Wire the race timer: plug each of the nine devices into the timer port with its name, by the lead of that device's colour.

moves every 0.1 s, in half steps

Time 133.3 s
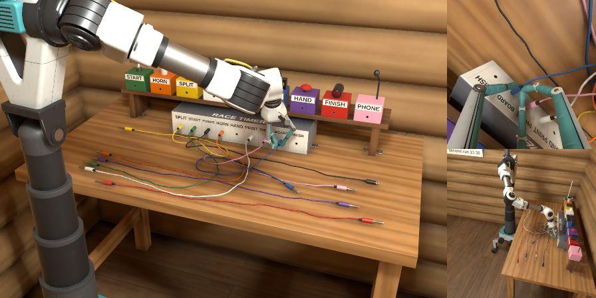C529 R541708632515592535401513509006t500485699i502505696m494505698e505613522

Rt500499500i503501501m501501500
Rt500499500i503501501m501501500
Rt500500499i503501500m500501499
Rt500496499i507503500m494503499
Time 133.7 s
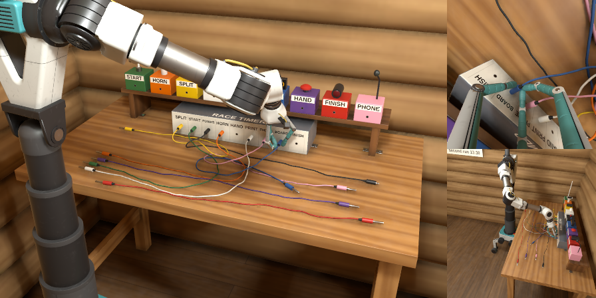C529 R541708632515592537401513508011t500481699i506506697m494506699e506613521

Rt500492500i511505501m489505500
Rt500493501i510504502m489504501
Rt500498501i507503502m493502501
Rt500502501m496501501
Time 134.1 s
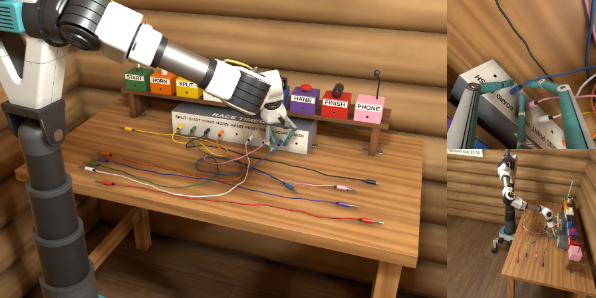C529 R541708632515592537401513508032t500474699i517511699m482511699e506613521

Rt500503500i502500501
hold
Ri501500500
hold
hold
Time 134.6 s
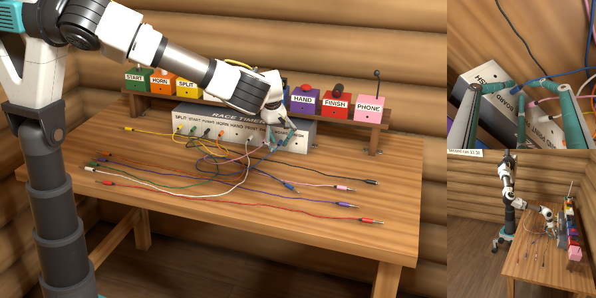C529 R541708632515592537401513508033t500477699i519511699m480511699e506613521

R493484487t500497500i504502500m497502500
R485472476500498500500
R470458466498494499500
R450454462498488499500t500499500
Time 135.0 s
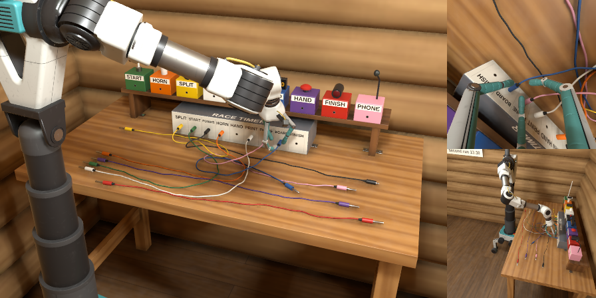C529 R538703628515592537401513506040t500474699i523513699m478513700e507610516

R424458464496480498500
R400466470496472498500
R383478482496468500500
R374488490496466500500e504490488
